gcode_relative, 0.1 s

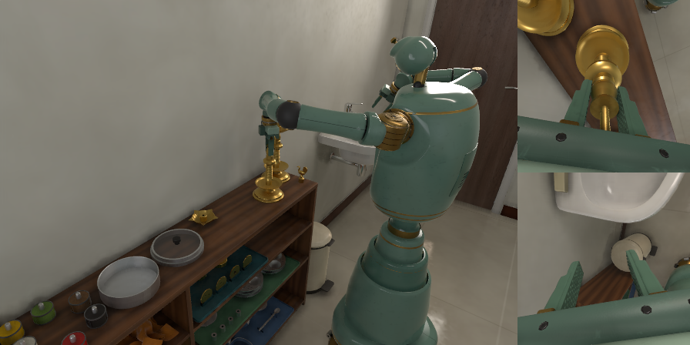R 357 -482 1076, 50 -2 -86, -81 -37 -46, 56. L 538 226 1017, -2 0 -100, -80 60 1, 31. Base. Camera -288 1341 1621, 55 -70 -45, -78 -63 2

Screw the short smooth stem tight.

T2 G91 G1 X-0.1 Y-0.1 Z0.0 A0.1 B-0.3 C-11.0 S42.6
